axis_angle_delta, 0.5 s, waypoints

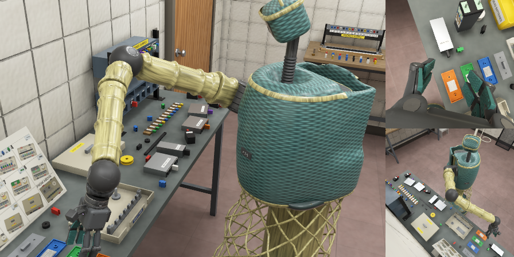R 856 119 1036, 36 2 -93, 8 -100 0, 74. Base. Camera 1020 968 1851, -46 -76 -46, -87 50 4

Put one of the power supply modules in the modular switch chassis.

position: 7.0 3.2 -4.3; rotation: 0.01 -0.01 1.00 21.6
base: 0.0 0.0 0.0
